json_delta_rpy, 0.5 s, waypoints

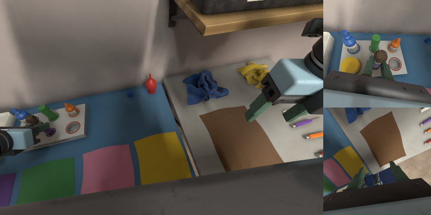R 314 -250 232, 2 0 -100, -15 -99 0, 70. L 461 357 58, 70 -7 -71, -12 -99 -2, 21. Base. Head -8 56. Camera 198 -10 478, 55 -8 -83, -14 -99 0

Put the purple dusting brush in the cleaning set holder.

{"right": {"position": {"x": 0.0, "y": -0.1, "z": 0.0}}, "left": {"position": {"x": -0.1, "y": -0.1, "z": -10.0}, "grip": 0.15}, "base": {"forward": 0.0, "left": 0.1, "turn_left": 0.0}, "head": {"pan": -0.1, "tilt": -0.1}}
